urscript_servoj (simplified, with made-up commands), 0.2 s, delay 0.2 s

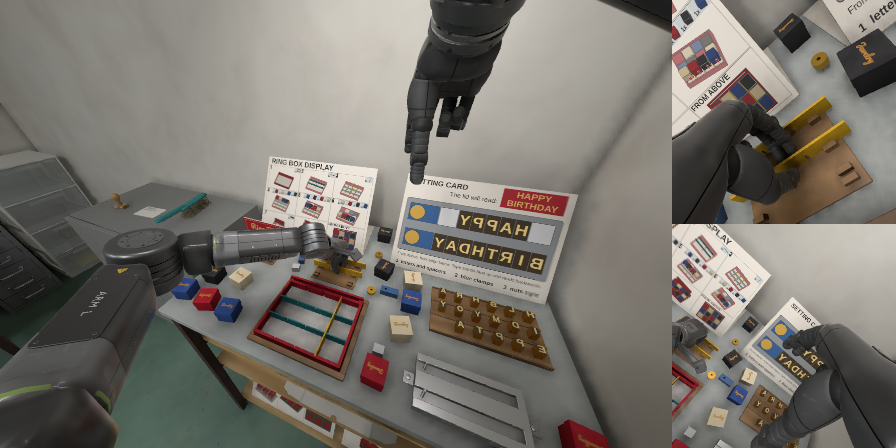R joints 130 15 -76 87 -91 104 -108, 437 -3 439, 0 0 -100, 100 0 0, 96, tips 15 -12 123, 24 105 124, 6 106 125, -10 40 66, -21 39 59. L joints 86 38 -97 90 50 -52 58, 602 151 22, 5 -1 -100, -98 17 -5, 14, tips 15 -32 124, 23 -61 125, 7 -62 125, -10 -40 66, -21 -39 59. Torso joints 258. Base. Head 15 31. Camera 116 24 544, 79 22 -58, 26 -97 -2
right: servoj([2.2741, 0.2690, -1.3185, 1.5238, -1.5941, 1.8165, -1.8899])
right: rq_move(0)
right: set_thumb([0.015, -0.012, 0.123])
right: set_index([0.024, 0.105, 0.124])
right: set_middle([0.006, 0.106, 0.125])
right: set_ring([-0.010, 0.040, 0.066])
right: set_little([-0.021, 0.039, 0.059])
left: servoj([1.5067, 0.6657, -1.6945, 1.5772, 0.8704, -0.9127, 1.0202])
left: rq_move(218)
left: set_thumb([0.015, -0.032, 0.124])
left: set_index([0.023, -0.061, 0.125])
left: set_middle([0.007, -0.062, 0.125])
left: set_ring([-0.010, -0.040, 0.066])
left: set_little([-0.021, -0.039, 0.059])
set_torso([0.258])
set_base([0.000, 0.000, 0.0000])
set_head([0.2588, 0.5440])

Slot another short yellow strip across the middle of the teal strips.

right: set_index([0.023, 0.106, 0.124])
right: set_ring([-0.010, 0.040, 0.067])
right: set_little([-0.021, 0.039, 0.060])
left: servoj([1.5067, 0.6668, -1.6940, 1.5807, 0.8669, -0.9129, 1.0228])
left: rq_move(236)
left: set_thumb([0.015, -0.036, 0.125])
left: set_index([0.023, -0.057, 0.126])
left: set_middle([0.007, -0.057, 0.125])
left: set_little([-0.021, -0.040, 0.059])
